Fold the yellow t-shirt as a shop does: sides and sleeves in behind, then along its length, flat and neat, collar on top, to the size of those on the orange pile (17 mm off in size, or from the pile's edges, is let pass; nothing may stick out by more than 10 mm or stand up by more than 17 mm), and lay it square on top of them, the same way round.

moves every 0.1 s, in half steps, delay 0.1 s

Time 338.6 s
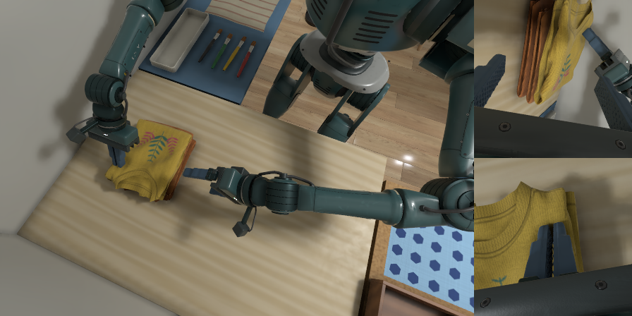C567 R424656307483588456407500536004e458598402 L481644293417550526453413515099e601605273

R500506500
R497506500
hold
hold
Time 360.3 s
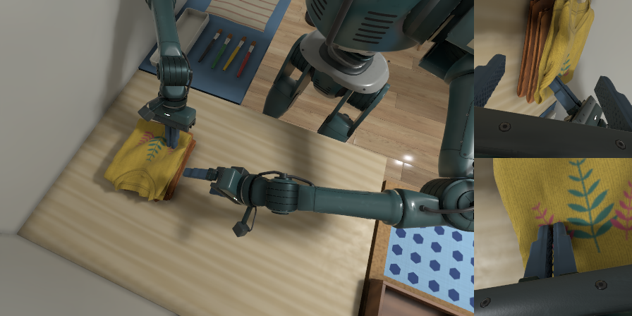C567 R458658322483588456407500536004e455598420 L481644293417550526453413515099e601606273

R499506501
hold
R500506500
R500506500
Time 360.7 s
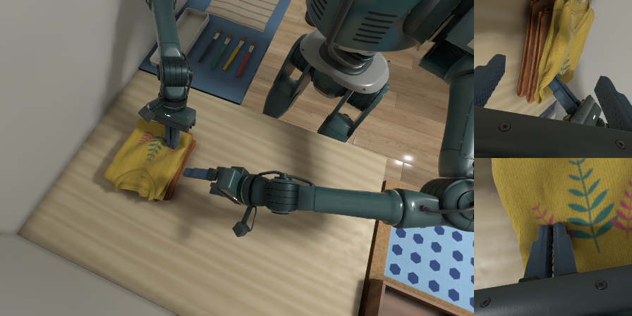C567 R458658322483588456407500536004e455598420 L481644293417550526453413515099e601606273

hold
R500500500
hold
hold
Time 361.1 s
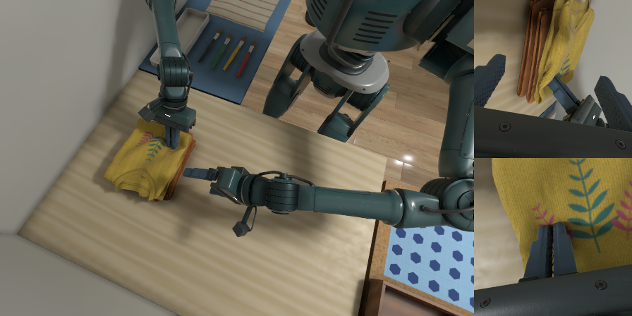C567 R458658322483588456407500536004e455598420 L481644293417550526453413515099e601606273

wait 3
R500502503
R500502506
hold
R499502504500498500500
R500502506
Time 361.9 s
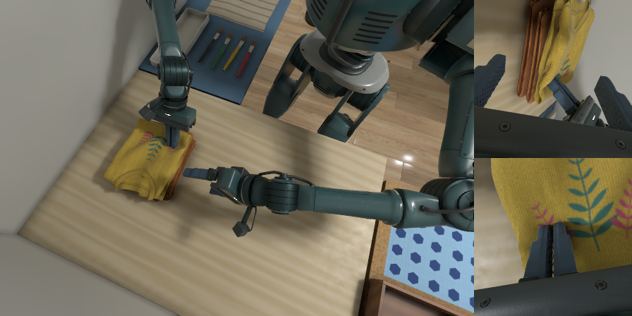C567 R458658323483588456407500536004e455598420 L481644293417550526453413515099e601606273

R500502506501498499500
hold
R500500503500498500500
hold
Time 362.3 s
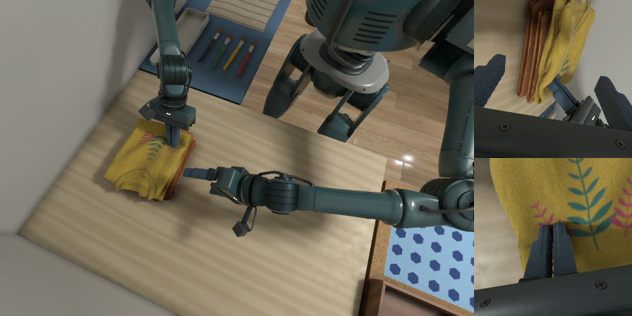C567 R458658324484588456406500535004e455598421 L481644293417550526453413515099e601606273

hold
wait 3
R500502497
R499502496500502500500
hold
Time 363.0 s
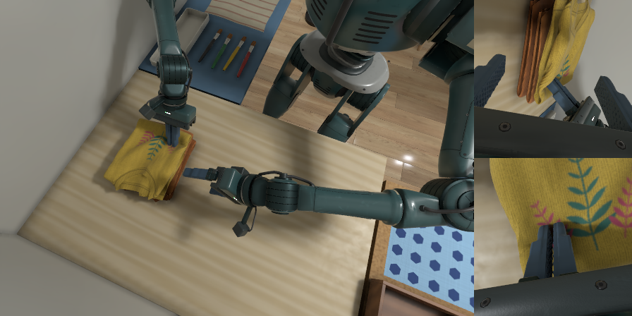C567 R458658324484588456406500534004e455598422 L481644293417550526453413515099e601606273

R500500494500502500500
hold
R500500494500502500500
R499502496
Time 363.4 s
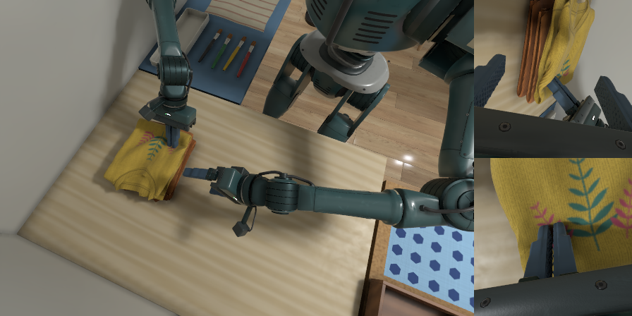C567 R458658323484588456407500536004e455598421 L481644293417550526453413515099e601606273

R500502494
hold
hold
hold
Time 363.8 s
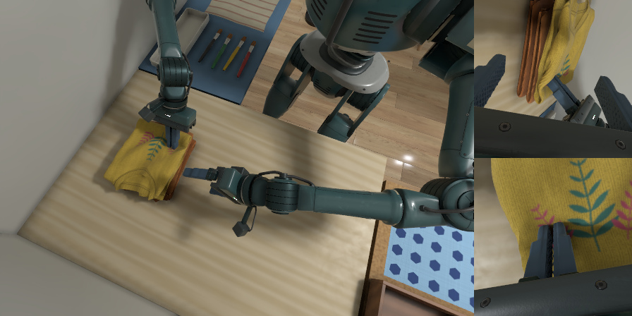C567 R458658322483588456407500536004e455598420 L481644293417550526453413515099e601606273

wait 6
R499490499500502500500
R499478499
R496468499
R493466499
R484466493
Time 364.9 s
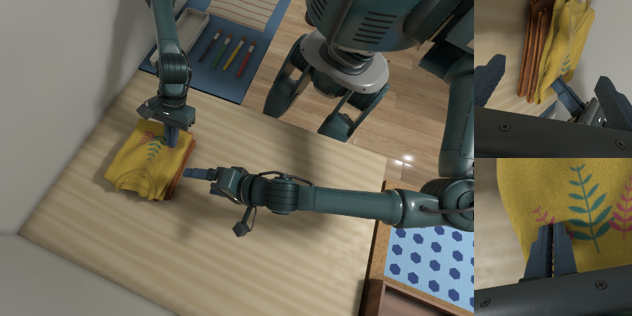C567 R458654322483588457407500537004e455597420 L481644293417550526453413515099e601606273

R475472486
R465478479
R459480473
R453484470
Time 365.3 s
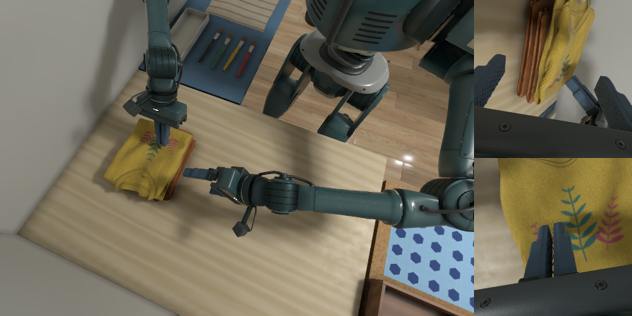C567 R453648319483588457407500537004e455594418 L481644293417550526453413515099e601606273

R451490470
R453494470
R455496474
R456498476
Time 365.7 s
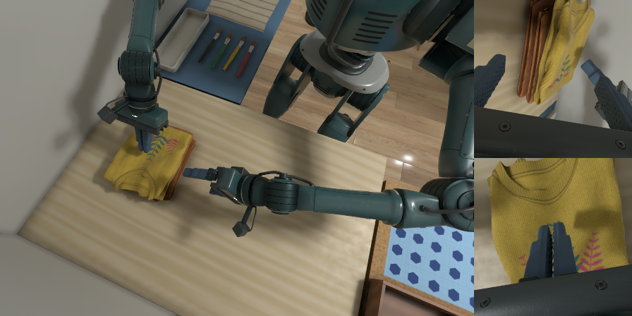C567 R443646313483589457407501537004e455593412 L481644293417550526453413515099e601606273

R453500476
R453502476
R455504477
R456506479
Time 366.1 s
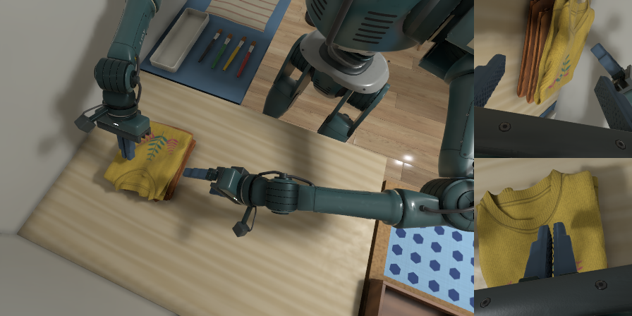C567 R433646308483588457407501537004e456594406 L481644293417550526453413515099e601606273

R456506481
R466508486
R476508490500500503500
R484512496
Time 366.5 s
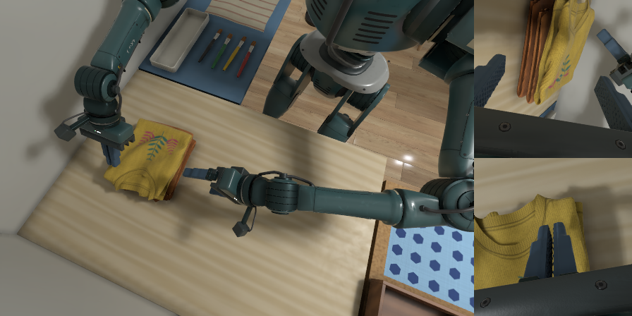C567 R425647304483588456407501537004e458594399 L481644293417550526453413515099e601606273

R490512499
R494510500
hold
hold
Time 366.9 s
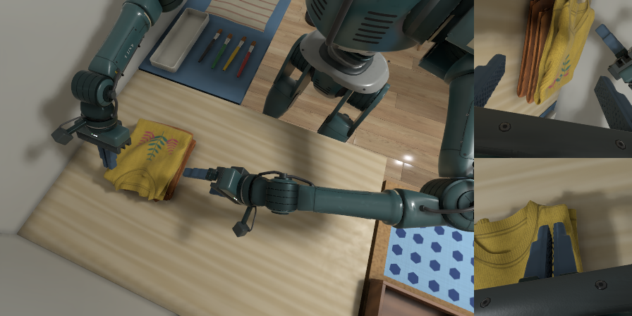C567 R422649303482588457407500537004e459595397 L481644293417550526453413515099e601606273

hold
R493498499
R486496497
R479496498497500500500
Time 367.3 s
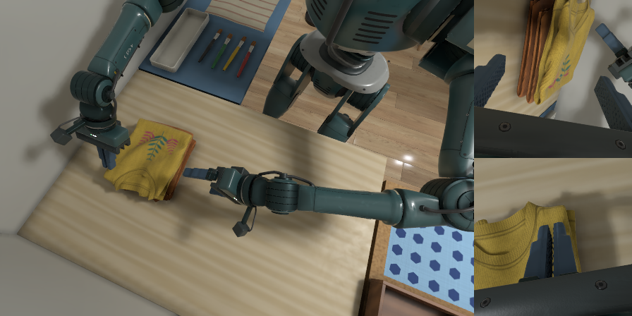C567 R421649303482588457407500537004e459595397 L481644293417550526453413515099e601606273

R473496498496500501500
R470498498496502501500
R475498497496500501500
R476502498
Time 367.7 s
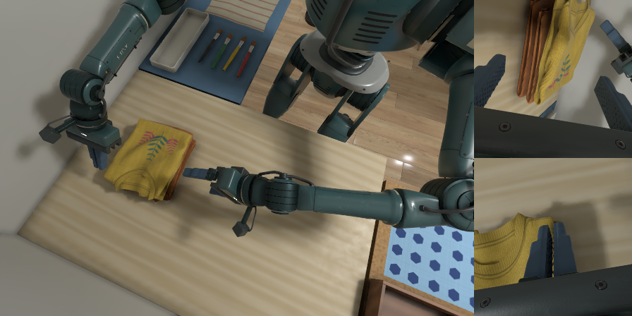C567 R416649303482587454407500537004e460595395 L481644293417550526453413515099e601606273

R476508498496500501500
R477514497
R479520498497500503500
R484524499497500503500
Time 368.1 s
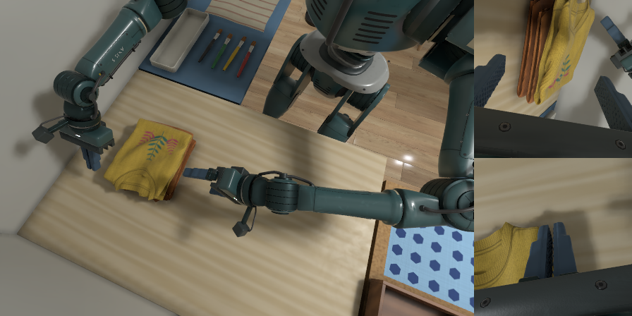C567 R411651302481586452407500537004e461596392 L481644293417550526453413515099e601606273

R489526500
R493526499
R499526496
R500524497
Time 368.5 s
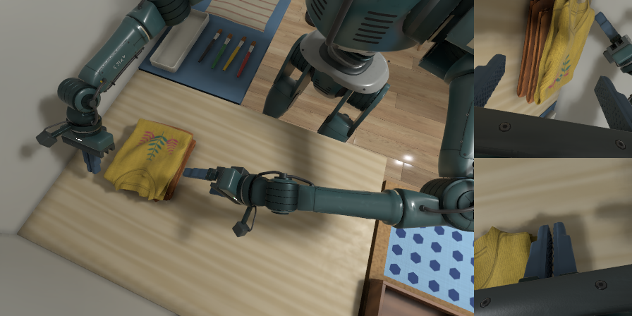C567 R409656302481585451407500537004e463598390 L481644293417550526453413515099e601606273

R499520499
R499516499
R500512500
hold
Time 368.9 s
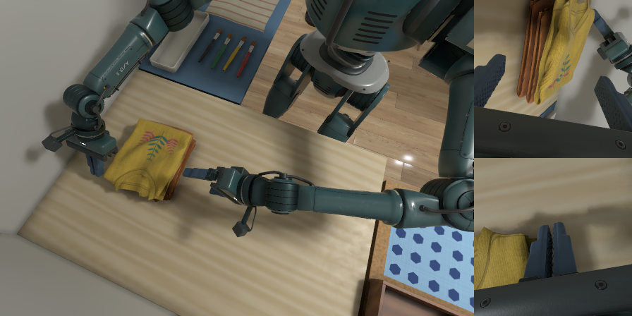C567 R409660301480585451407500537004e464600387 L481644293417550526453413515099e601606273

hold
hold
R503500500497500500500
R504502501
R503504503
